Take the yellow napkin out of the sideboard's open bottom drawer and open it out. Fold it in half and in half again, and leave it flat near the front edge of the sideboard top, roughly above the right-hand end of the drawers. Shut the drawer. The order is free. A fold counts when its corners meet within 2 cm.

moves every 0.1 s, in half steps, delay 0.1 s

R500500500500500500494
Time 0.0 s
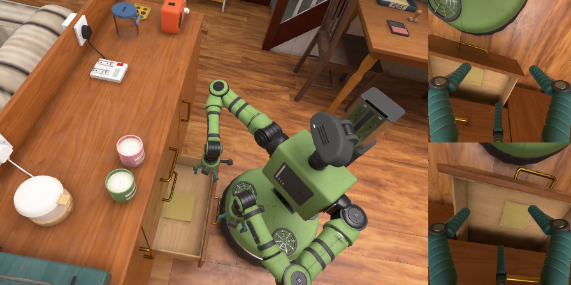C557 R529788390500600500559500420102e535717458 L554767328500600500559500419102e590719268

R498510496500490500500
R493524493500476498488
R489538489500462496500
R485546488500456496493
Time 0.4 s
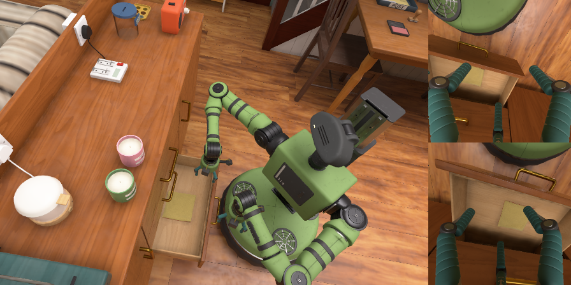C557 R528792389501600500570499428087e535724458 L554767328500600500559500419102e590719268

R485548488500452496500
R484548486500452496494
R485546488500452496500
R484546486500454496494
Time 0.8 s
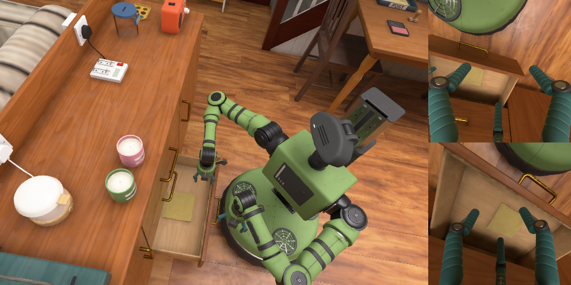C557 R525800387504600500587497450074e536736456 L554767328500600500559500419102e590719268

R485546488500454498500
R484546486500452498493
R485546488500452496500
R484546486500452496494
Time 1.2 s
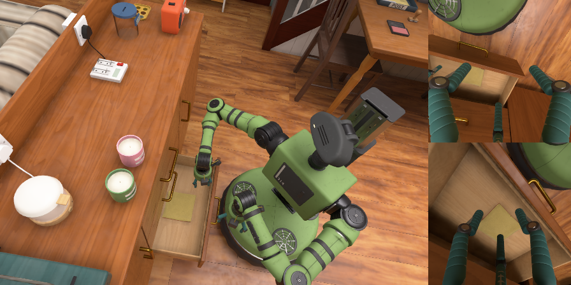C557 R523806385505600501596495472063e536743452 L554767328500600500559500419102e590719268

R485548488500454496500
R484548486498452496494
R485546488498452496500
R484546486498452496494
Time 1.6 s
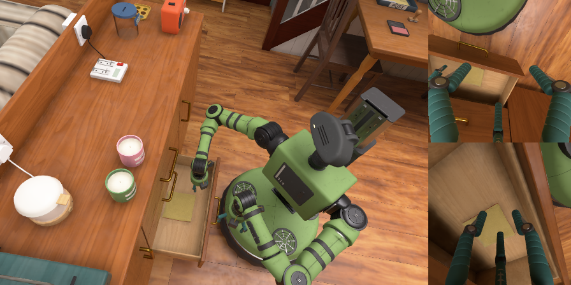C557 R521814383508600502600492499051e536749448 L554767328500600500559500419102e590719268

R484546486500454498500
R484546486500454496493
R484546486500452496500
R485546488500452496494
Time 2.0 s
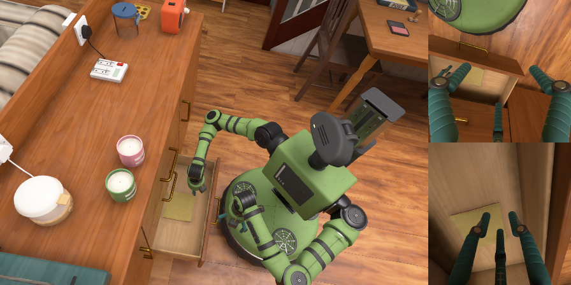C557 R518822381509599504596490525038e535754443 L554767328500600500559500419102e590719268

R485546488500452498500
R487546487500454498497
R487542487498458498500
R489536489498466496500
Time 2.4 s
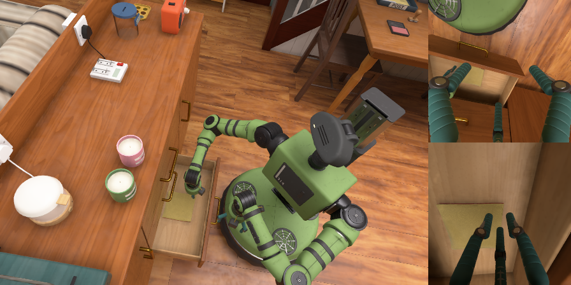C557 R516830379510599507586488550028e534758439 L554767328500600500559500419102e590719268

R491524493500476498500
hold
hold
hold
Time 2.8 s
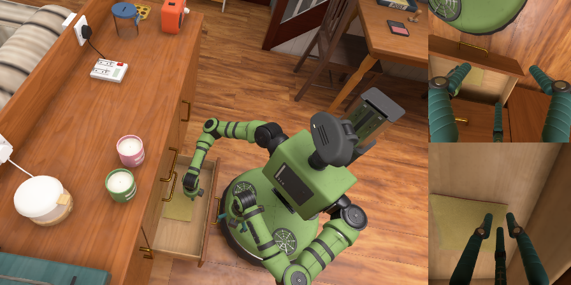C557 R514833378510599508580488559028e534759436 L554767328500600500559500419102e590719268

R500502500
R502522500
R502542502
R504552502
R502544502
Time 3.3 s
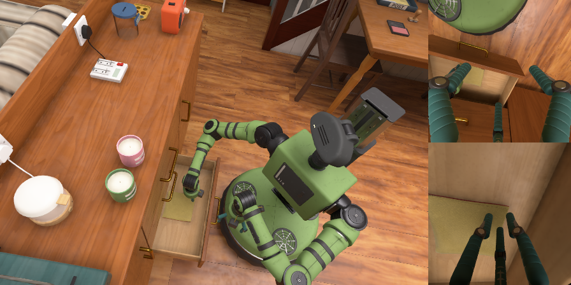C557 R515839378510599508580487559028e535761435 L554767328500600500559500419102e590719268

R500530500
R500520500
R500512500
hold
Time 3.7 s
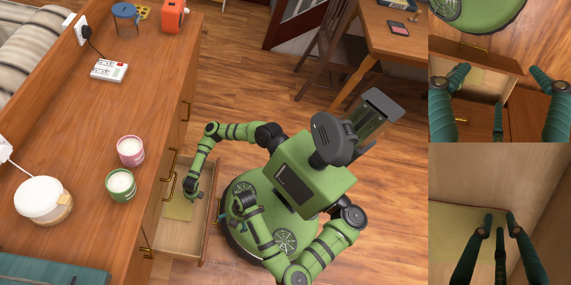C557 R515841378510599507580488559028e535762434 L554767328500600500559500419102e590719268

hold
R500510502500500500490
R500510502500500500490
R500510502500500500490
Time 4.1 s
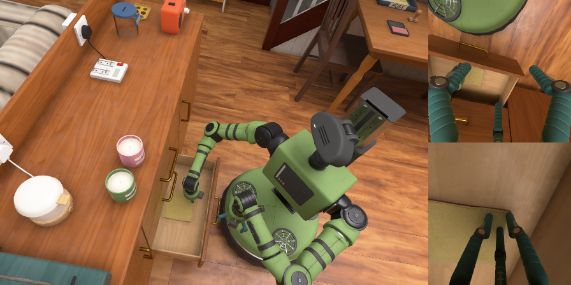C557 R515841377509599507580489559018e536762434 L554767328500600500559500419102e590719268

R502508504502500500491
R502508504502500498491
R502506504502500498495
hold
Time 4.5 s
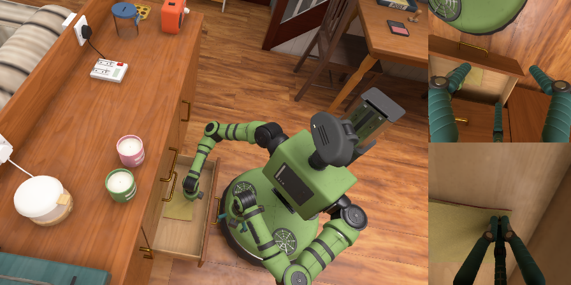C557 R515842377510599507580488559004e536762434 L554767328500600500559500419102e590719268

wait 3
R502502502 L500498500
R502494502e504492500 L500490500e500490500
R502482502e504480500 L500476500e500476500
R500464502e502462500 L500460500e500460500
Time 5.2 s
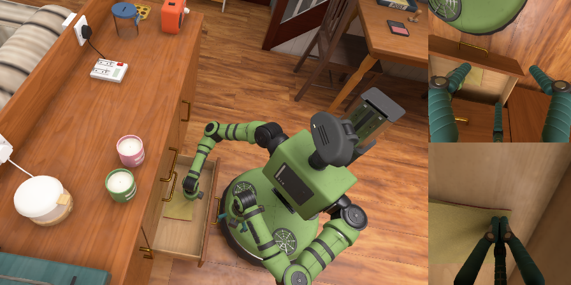C557 R515840378510599507580487559004e536761434 L554765328500600500559500419102e590718268

R498448500e500450502 L500448500e500448500
R498434500e498440504 L500436500e500440500
R500432500e498438504 L500434500e500438500
R500434500e498438504 L500436500e500440500
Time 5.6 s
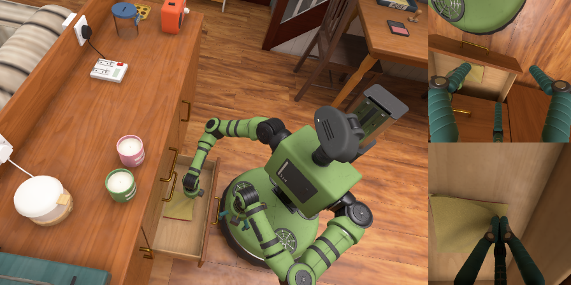C557 R515831378510599507580488559004e536753435 L554756328500600500559500419102e589709268

R500440500e500442502 L500440500e500442500
R500444500e500444500 L500444500e500444500
R500444500e500444500 L500444500e500444500
R500448500e500446500 L500448500e500446500
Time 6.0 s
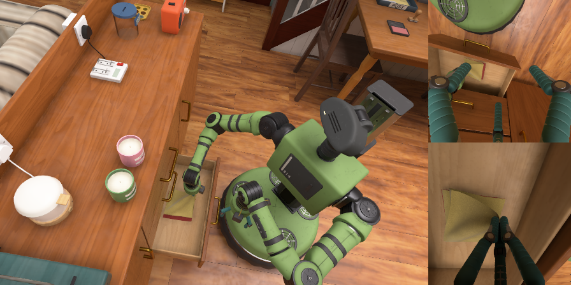C557 R515821378510599507580488559004e536743435 L554746328500600500559500419102e589699268

R500448500e500446500 L500448500e500448500
R500448500e500446500 L500448500e500448500
R500448500e500446500 L500448500e500448500
R500446500e500446500 L500446500e500446500
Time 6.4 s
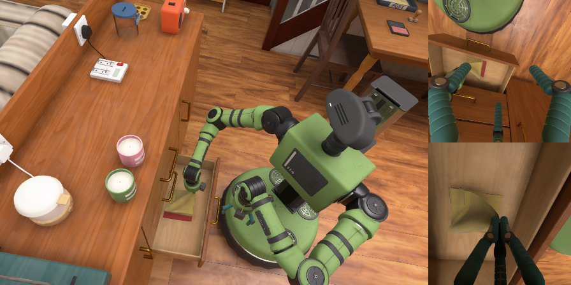C557 R515811378510599507580488559004e535734435 L554736328500600500559500419102e589690268

R500446500e500446500 L500446500e500446500
R500446500e500446500 L500446500e500446500
R500448500e502446500 L500448500e500446500
R500452500e502448498 L500452500e500448500
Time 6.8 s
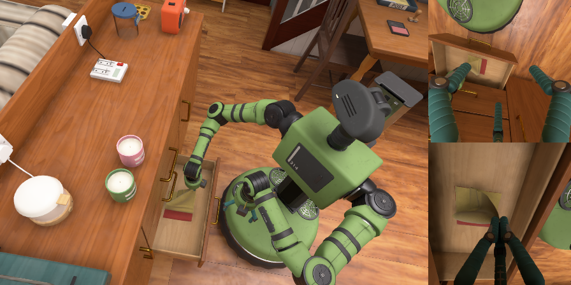C557 R515802378510599507580488559004e535725435 L554727328500600500559500419102e589681268

R500460500e504452496 L500460500e500454500
R500472500e502466498 L500472500e500468500
Le502482498
R500496500 L500496500
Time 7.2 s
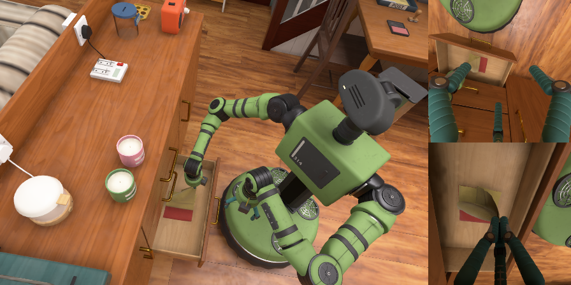C557 R515798378510599507580488559004e536719434 L554723328500600500559500419102e590675268

hold
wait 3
R502458496495488509500 L496504500511496507494
R505416489490474517500 L494510501522492514488
R506378485485464526500 L492514499532488519500
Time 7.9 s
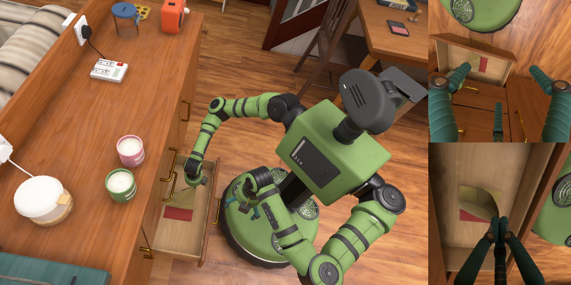C557 R515793377506600506577492563004e535716437 L553724328497600505561505421090e591676266

R508366481485460526500 L492516499534488520494
R506360479487462526500 L492516499537486522500
R503358475490464523500 L490516499537486522493
R501354474494466523500 L490516497539486524500
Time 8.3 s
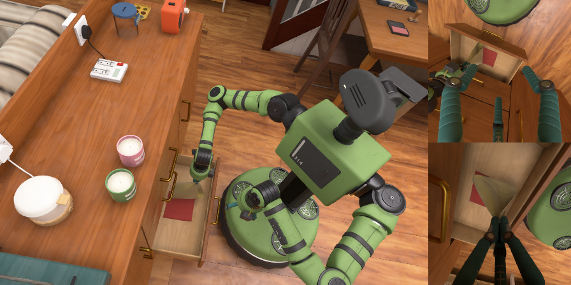C557 R516774374492600498564507577004e532706444 L552726328486597522564525427081e601684258

R499354472496468523500 L490516497539486524493
R497354470496470523500 L490516499539486524500
R497354470498472522500 L490516499537486522493
R497354470498472522500 L490516499537486522500
